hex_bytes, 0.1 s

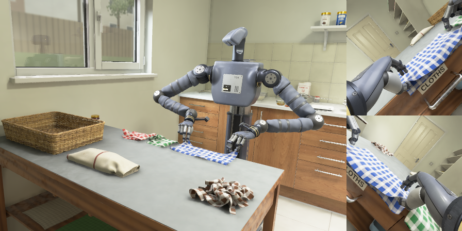R 92 436 1403, -14 85 -51, -22 -52 -82, 26, tips 15 26 124, 24 67 125, 6 68 125, -10 41 66, -21 39 59. L 317 436 1261, -43 85 -31, 69 53 48, 27, tips 15 -26 124, 24 -67 125, 6 -68 125, -10 -40 66, -22 -39 59. Base. Camera 463, 1 21 98, 100 -4 0

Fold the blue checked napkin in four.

8227BE7CE800800800BA880080080080080080080080080080080080080080080081E8477D4800800800B8B800800800800800800800800800800800800800800800800800800
